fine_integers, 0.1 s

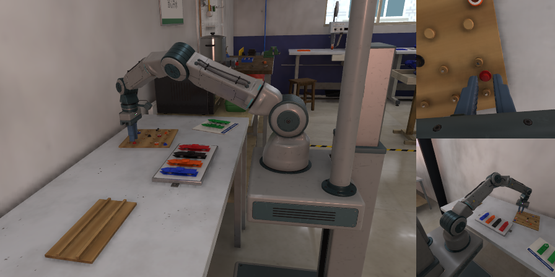R 683 -217 36, 0 0 -100, 3 100 0, 20. Base. Camera 127 945 499, 18 -92 -36, -98 -18 -3
68272,-21698,3626,-465,-31406,-9,1964,0,0,0

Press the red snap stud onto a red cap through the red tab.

68280,-21697,2413,-463,-31415,-1,1964,4,2,0
